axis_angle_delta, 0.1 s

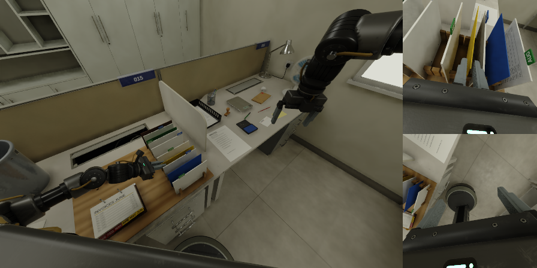R 569 -285 428, 0 0 -100, 0 -100 0, 110. L 477 260 149, 59 -61 -53, -72 -70 0, 13. Base. Camera 130 10 775, 69 8 -72, 12 -99 0

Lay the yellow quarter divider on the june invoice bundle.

right position: 0.0 0.0 0.0
left gripper: 0.0
base: 0.0 0.0 0.0
